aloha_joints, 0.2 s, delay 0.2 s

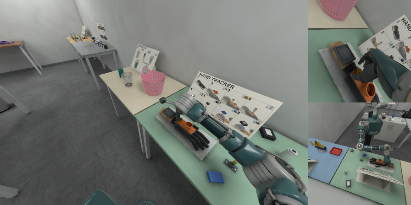R joints 66 10 -71 95 33 -90 63, 559 126 869, 0 0 -100, 99 17 0, 21, tips 17 20 125, 15 69 125, 6 44 75, -10 41 66, -21 39 59. Torso joints 617. Base. Camera 125 42 1347, 65 38 -66, 51 -86 0
[1.158, 0.176, -1.239, 1.653, 0.584, -1.563, 1.107, 0.22, 0.017, 0.020, 0.125, 0.015, 0.069, 0.125, 0.006, 0.044, 0.075, -0.010, 0.041, 0.066, -0.021, 0.039, 0.059, 0.617, 0.000, 0.000, 0.000]

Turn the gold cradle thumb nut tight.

[1.150, 0.154, -1.248, 1.689, 0.564, -1.603, 1.145, 0.16, 0.016, 0.025, 0.124, 0.015, 0.069, 0.125, 0.006, 0.044, 0.075, -0.010, 0.041, 0.066, -0.021, 0.039, 0.059, 0.617, 0.000, 0.000, 0.000]
